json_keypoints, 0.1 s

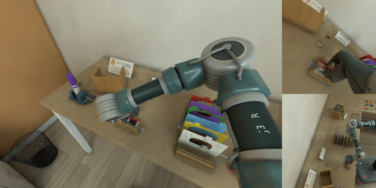R 462 87 849, -1 1 -100, 92 -40 -1, 9, tips 15 29 124, 16 59 125, 7 45 63, -10 42 56, -22 42 51. Base. Camera 135 4 1335, 71 4 -70, 6 -100 0
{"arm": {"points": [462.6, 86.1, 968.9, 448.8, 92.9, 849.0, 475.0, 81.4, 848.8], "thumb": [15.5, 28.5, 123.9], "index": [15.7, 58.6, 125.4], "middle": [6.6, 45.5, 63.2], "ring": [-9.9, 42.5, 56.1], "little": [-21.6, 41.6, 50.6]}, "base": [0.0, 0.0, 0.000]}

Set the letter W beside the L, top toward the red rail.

{"arm": {"points": [463.2, 88.2, 967.4, 453.5, 93.4, 847.5, 471.8, 85.4, 847.3], "thumb": [17.1, 40.3, 120.9], "index": [17.2, 48.3, 122.1], "middle": [6.6, 44.6, 63.6], "ring": [-10.4, 42.0, 56.7], "little": [-21.2, 41.6, 50.4]}}
